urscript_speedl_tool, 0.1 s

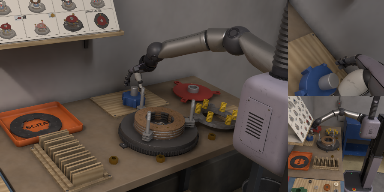R 10 601 1389, 0 100 0, -59 0 81, 81, tips 13 -11 103, 20 90 104, 5 89 106, -8 34 55. Base. Camera 676, 3 41 91, 100 -8 0

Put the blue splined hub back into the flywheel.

speedl(in_tool([0.001, -0.002, 0.056, 0.00, 0.00, 0.00]), a=5)
rq_move(0)
set_thumb([0.000, 0.000, 0.000])
set_index([0.000, 0.000, 0.000])
set_middle([0.000, 0.000, 0.000])
set_ring([0.000, 0.000, 0.000])
set_base([0.000, 0.000, 0.00])
